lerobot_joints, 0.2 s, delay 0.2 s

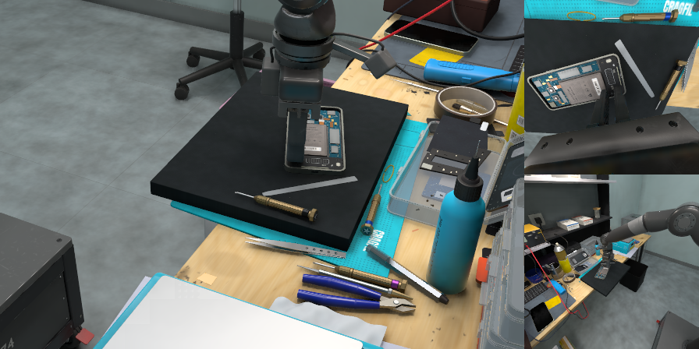R joints -2 58 0 63 0 59 -19, 791 33 44, 0 0 -100, 36 -93 0, 12. Camera 1056 -688 532, -32 76 -57, 91 42 4
{"j1.pos": -2.4, "j2.pos": 58.2, "j3.pos": 0.2, "j4.pos": 62.5, "j5.pos": 0.1, "j6.pos": 59.3, "j7.pos": -18.7, "grip.pos": 11}

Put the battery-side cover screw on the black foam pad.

{"j1.pos": -2.4, "j2.pos": 58.4, "j3.pos": 0.2, "j4.pos": 62.5, "j5.pos": 0.1, "j6.pos": 59.2, "j7.pos": -18.7, "grip.pos": 9}
